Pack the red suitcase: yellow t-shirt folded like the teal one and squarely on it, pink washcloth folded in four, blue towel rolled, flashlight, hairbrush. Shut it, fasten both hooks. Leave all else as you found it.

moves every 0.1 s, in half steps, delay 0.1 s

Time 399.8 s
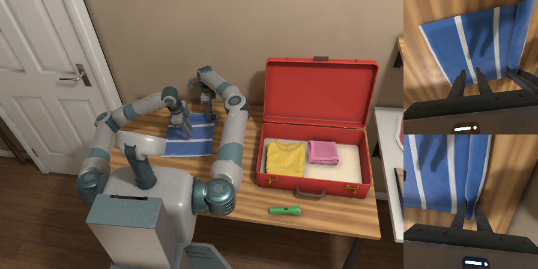C546 R474821589498599488517512598027e511746519 L453809546523597505516492598030e358772536

L555556421494502488500e590684440
L548552433496500489500e575648441
R500498497 L530534457e546588459
L513512480
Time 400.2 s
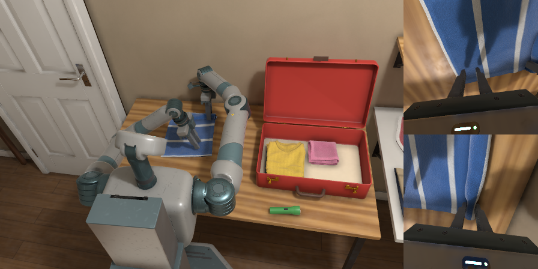C546 R474821589498599488517512598027e511747519 L461817534530596501516494598030e371798529

L502500494500500500500
hold
hold
hold
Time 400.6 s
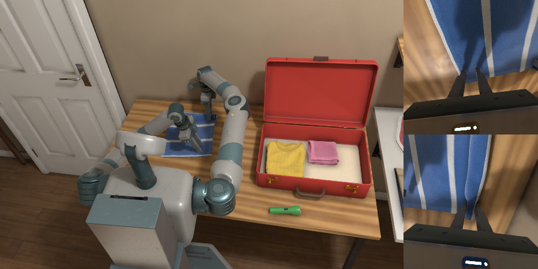C546 R474821589498599488517512598027e511746519 L463819532531595501515494599030e373803526

hold
L498500499
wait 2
L501502498
L503508500
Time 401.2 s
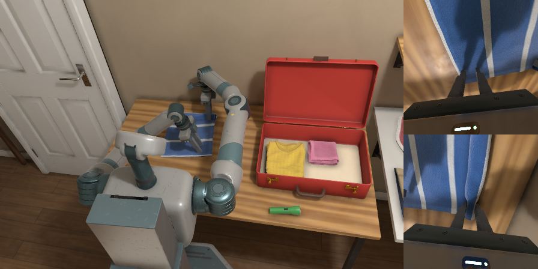C546 R474821589498599488517512598027e511746519 L463819532531595501516494599030e373803526

L506516499
L506518499
L506516499
L504512498
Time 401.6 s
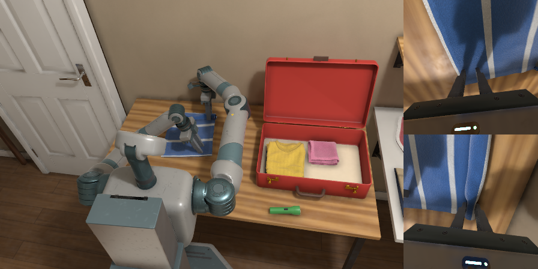C546 R474821589498599488517512598027e511746519 L464821532531595501516494599030e373804526

L501508496
L495506494
L490504490
L486504485
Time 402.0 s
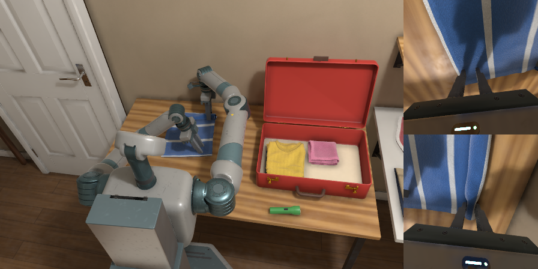C546 R474821589498599488517512598027e511747519 L464821532531595501516494599030e373804526

L483504482
L482506481
L479508481
L476510482
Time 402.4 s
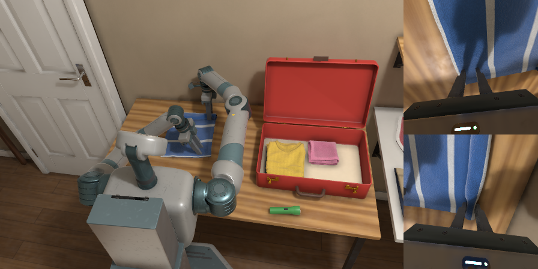C546 R475821588498599488517512598027e511746519 L462821529531595502516493598030e372805525

L473514482
L493498500500500500500 B500500500
B500500500
L492500501500500500500
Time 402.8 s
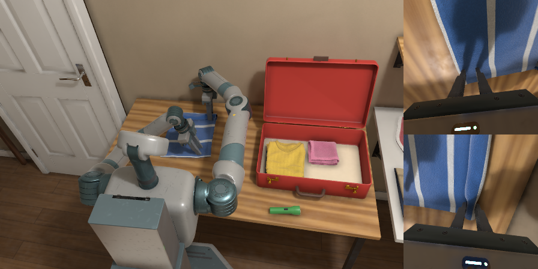C546 R476821588497599488517512598027e511747519 L462820529531595503516492598030e371805525

L494500501
hold
L496500502500500500500
hold
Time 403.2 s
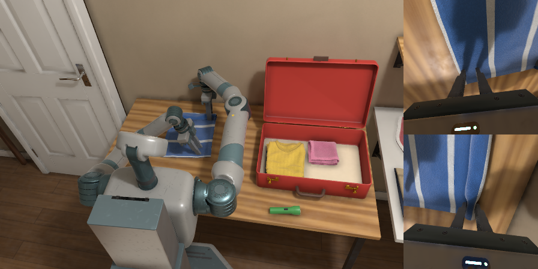C546 R475821588498599488517512598027e510747519 L462819529531595503516491598030e371805525

hold
hold
hold
hold
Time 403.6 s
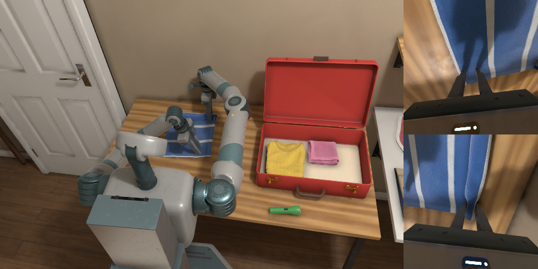C546 R475821588498599488517512598027e510747519 L461820529531595503516491598030e372805526

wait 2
R498502499 L498498499
Re494502501 L498492499e498492499
Re493496502 L498480499e498482499
Re493490502 L500468497e498470499
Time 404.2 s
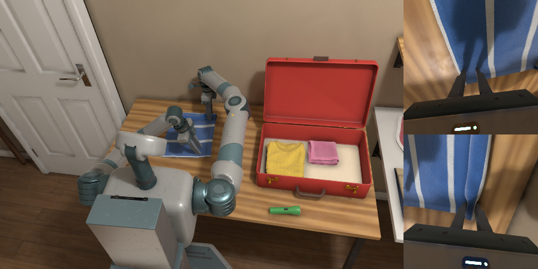C546 R475821589498599488517512598027e511747519 L461819529531595503516491598030e372804526

Re493488502 L499458494e498462499
Re490488503 L499454494e497458498
Re488486503 L500456497e496458499
Re488488503 L500460500e496462499
